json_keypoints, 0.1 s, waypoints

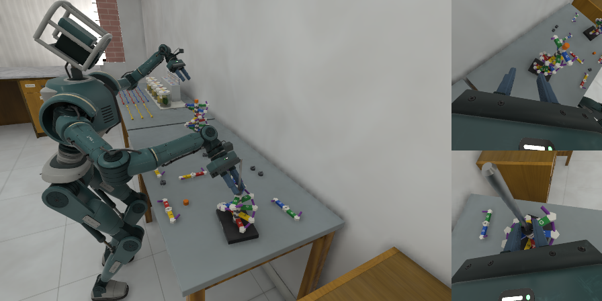R 603 -464 943, 45 -56 -70, -78 -62 0, 24. L 479 412 1132, 55 -46 -70, -64 -77 0, 44. Base. Camera 412 -1098 1429, 19 87 -46, 98 -20 4
{"right": {"points": [549.3, -396.2, 1026.7, 619.9, -449.9, 943.0, 585.6, -477.4, 943.1]}, "left": {"points": [413.1, 467.5, 1215.2, 458.6, 387.7, 1131.7, 499.8, 437.2, 1131.6]}, "base": [0.0, 0.0, 0.000]}

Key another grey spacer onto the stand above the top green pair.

{"right": {"points": [549.4, -396.3, 1019.4, 616.6, -452.7, 935.7, 589.3, -474.5, 935.8]}, "left": {"points": [413.2, 467.2, 1214.8, 458.8, 387.3, 1131.2, 500.0, 436.9, 1131.1]}, "base": [0.1, -0.5, -0.001]}
